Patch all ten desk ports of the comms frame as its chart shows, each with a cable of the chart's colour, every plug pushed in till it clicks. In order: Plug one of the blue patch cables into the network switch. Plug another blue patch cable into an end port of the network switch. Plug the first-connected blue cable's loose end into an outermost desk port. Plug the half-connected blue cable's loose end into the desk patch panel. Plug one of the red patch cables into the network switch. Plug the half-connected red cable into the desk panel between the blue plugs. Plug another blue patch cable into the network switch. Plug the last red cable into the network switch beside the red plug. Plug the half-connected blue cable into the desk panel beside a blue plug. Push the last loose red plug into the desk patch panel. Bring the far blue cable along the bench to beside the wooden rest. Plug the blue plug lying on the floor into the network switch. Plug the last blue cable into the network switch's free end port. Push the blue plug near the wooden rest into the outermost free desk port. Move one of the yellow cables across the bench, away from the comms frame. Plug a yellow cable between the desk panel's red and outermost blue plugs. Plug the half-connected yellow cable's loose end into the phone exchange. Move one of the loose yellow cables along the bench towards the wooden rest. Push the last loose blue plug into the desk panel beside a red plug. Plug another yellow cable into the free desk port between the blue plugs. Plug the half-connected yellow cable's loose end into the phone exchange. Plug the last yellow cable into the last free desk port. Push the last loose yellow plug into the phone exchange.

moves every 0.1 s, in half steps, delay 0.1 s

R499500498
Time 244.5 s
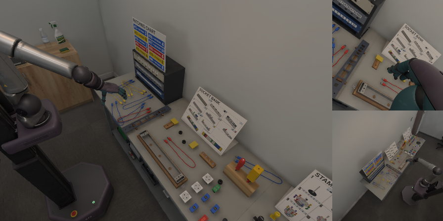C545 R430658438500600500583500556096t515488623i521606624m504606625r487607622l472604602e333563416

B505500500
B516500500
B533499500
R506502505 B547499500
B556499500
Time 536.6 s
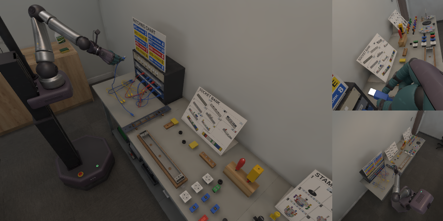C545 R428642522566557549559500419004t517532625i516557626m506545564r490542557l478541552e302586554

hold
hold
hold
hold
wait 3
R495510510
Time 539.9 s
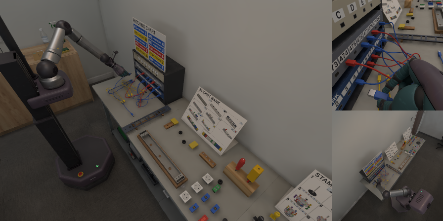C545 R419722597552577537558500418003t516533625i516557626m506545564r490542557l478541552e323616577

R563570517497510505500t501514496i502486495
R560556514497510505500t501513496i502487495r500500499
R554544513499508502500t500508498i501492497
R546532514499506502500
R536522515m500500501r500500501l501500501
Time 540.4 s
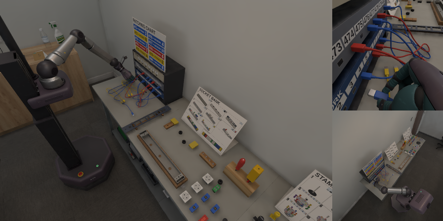C545 R432737602551580531551500414003t516533625i516557626m507545563r490543556l478541551e340631578

R526514511500502500500t501508498
R515506508
hold
hold
hold
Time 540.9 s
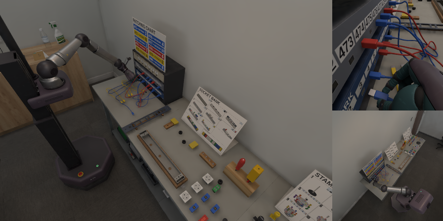C545 R438741605552580529550500413004t517532625i516557625m507545564r490543557l479541552e346637577

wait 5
R503500497500496506500
R505502496499492511500
R510502497
R511502501
R510500505
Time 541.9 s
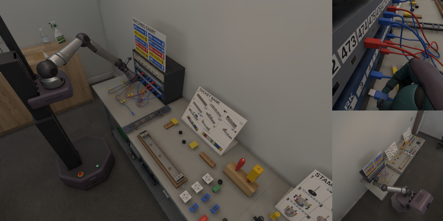C545 R438741604547583530552501415004t517532625i516557625m507545564r490543557l479541552e348635576

R510498507
R510498505
R510498505
R507496502
R502492501
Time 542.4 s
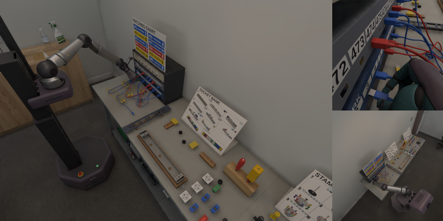C545 R441742606547583531553502415004t517532625i516557625m507545564r490543557l479541552e351637575

hold
Rt501510498i501490497
Rt501508498i501492498
hold
Rt501508498i501490497
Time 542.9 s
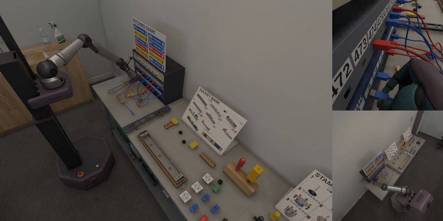C545 R441741606547583531553502415003t516533625i516557626m507545564r490543557l479541552e351636575

Rt501510497i502488496
Rt502515495i503484493
Rt502521493i504479491
Rt503524491i505476489m500500499r500500499l500500499
R501498498t503527489i505474487
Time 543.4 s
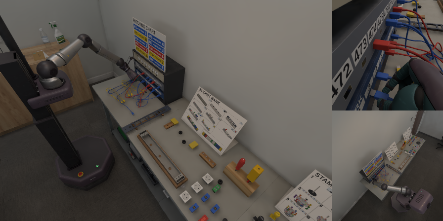C545 R441741606547583531553502415003t517533625i516556625m507545564r490543557l479541552e351636575

R504498501t503530487i506471485e501508502
R506498505t503528488i506473486m500500499e502510501
R508498506t503529488i506471485e504512501
R509498508t504531486i507468483e508510498
R511500509e509510495
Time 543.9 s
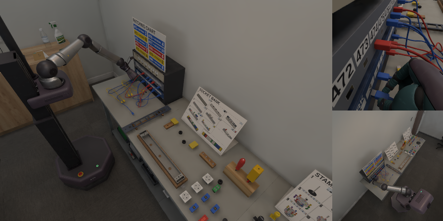C545 R441741607547583530553502415002t516534625i516556625m507545563r490543556l478541551e351637575

R512500511e510514497
R512500513t505531486
R513498515
R513498517
R516498518
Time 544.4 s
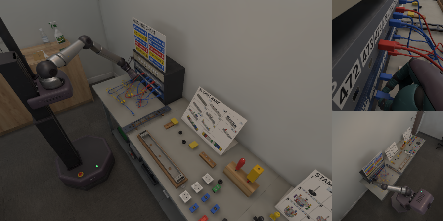C545 R443741608547583530552501415001t515535624i516557626m507545563r490543556l478541551e352639575

R511500516
Rt505531486i507467483
hold
hold
hold
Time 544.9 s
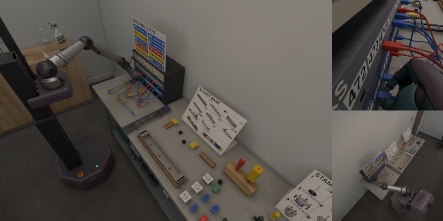C545 R444741609547583530552501415000t512537623i516559626m507545563r490543556l478541551e354640574

R502498506t505522491i505473488
R498496501500500500500t502508498i502490497
R498496499t500499500i500501500
R498494499t500497500i499502500
R487478491t500495500i499504499
R473460485502498499500t502489500i499508498m500499505r500499502l500500503
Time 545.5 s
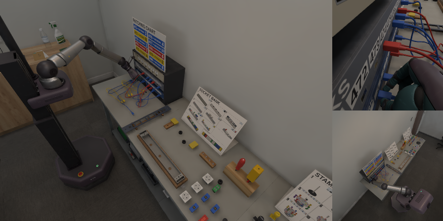C545 R444741609547583529552501415003t511535623i515562627m507545563r490543556l478541551e353639575

R447452484501492498500t503492501i500507498m500499504r500498506l500499503
R427460492501484498500i500503500m500499507r500499505l501498506e425438516
R409482504503476495500m500500504
R404502515504470493500t501500500i500498500m500501504r500500502l500500503
R412524520504470493500m500500502r500500502l500500502
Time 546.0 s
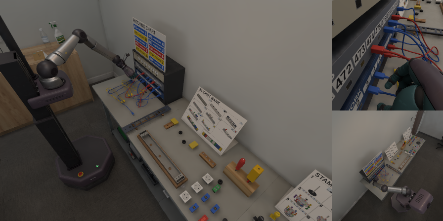C545 R433733608546582534559501419016t514526624i515569626m507544570r490541562l479539557e342628577

R424538518503474495500m499500502r500500502l500500502
R446548514501480498500m499500502r500500502
R461548509501486498500m500500502
R476544503501490498500m500500502r500499501
R484536501r500499501
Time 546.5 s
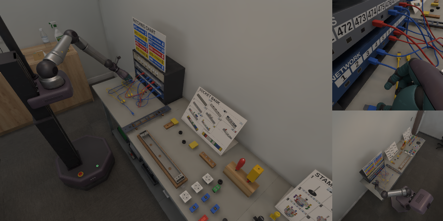C545 R417741612542580544572500431015t515526624i515568625m506544573r490541565l478539559e325633582

R491522498
hold
hold
hold
R508516506500498500500
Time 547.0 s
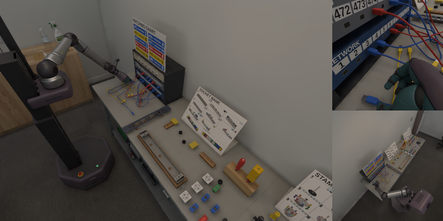C545 R415746613541579545574500433015t515526624i515568625m506544574r490540566l478539559e322638583

R517532514e520538503
R523546520
R523542520
R517534516
R511524509
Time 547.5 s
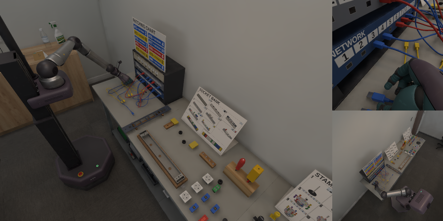C545 R419753617541579545575500433015t515526624i515568625m506544574r490540566l478539559e326645583

R506514505
hold
hold
hold
Rt500504500i500496500
hold
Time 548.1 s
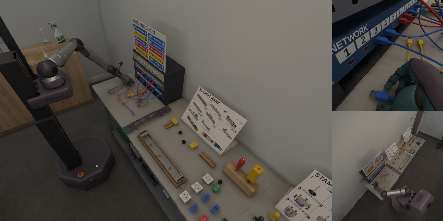C545 R420756618541579545575500433014t515526624i515568625m506544574r490540566l478539559e329648583

Rt500504500i500496500
Rt499504500i500496500
Rt499504500i500496500
Rt499504500i500495500
Rt500504500i501495500
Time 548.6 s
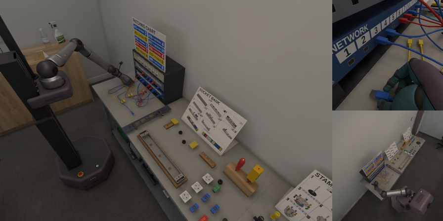C545 R420756618541579545575500433005t515532624i515561625m506544574r490540566l478539559e329648583

Rt500505500i501495500
Rt500505498i501495498
Rt500511496i501490496m500500497r500500497l500500498
Rt501513495i502488495l501500497
Rt500508498i501493498m500500497r500500497
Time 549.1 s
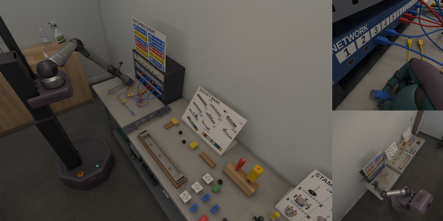C545 R420756618541579545575500433002t516534624i516558625m506544572r490540564l478539558e329648583

Rt500506498i501495498m500500497r500500497l501501498
Rm500500497r500500497l500500498
Rm500500497r500500497l500500498
Rm500500497r500501498l500500498
hold
Rm500500497r499501499l500501499
R497488497
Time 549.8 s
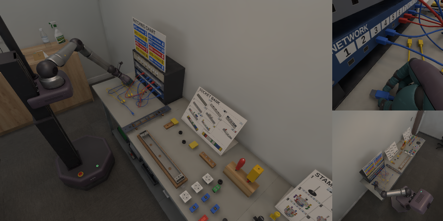C545 R420756618541579545575500433003t515534624i516559625m506544567r490541559l479540554e329648583

R496470493
R500442485500504500500
R509418474500512500500e504428493
R523400464500518500500e518410484
R533388457499524502500e529404477
